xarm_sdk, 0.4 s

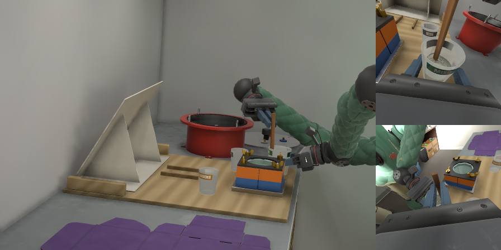R 627 -472 175, -18 91 -37, 98 20 0, 11. L 601 -449 51, 82 -47 -32, -50 -87 0, 67. Base. Camera 1299 1448 576, -20 -96 -21, -98 19 7
right.set_servo_cartesian([626.6, -471.9, 174.6, 179.2, -68.4, 102.1])
right.set_gripper_position(85)
left.set_servo_cartesian([601.1, -449.0, 50.7, -179.4, -71.2, -30.7])
left.set_gripper_position(521)
base.move(0.0, 0.0, 0.0)

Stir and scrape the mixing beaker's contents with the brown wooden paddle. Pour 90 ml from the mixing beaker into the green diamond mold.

right.set_servo_cartesian([574.2, -490.3, 177.4, 178.1, -68.1, 103.0])
right.set_gripper_position(1)
left.set_servo_cartesian([599.7, -449.3, 51.3, -179.2, -71.2, -30.8])
left.set_gripper_position(495)
base.move(0.1, 0.1, 0.1)
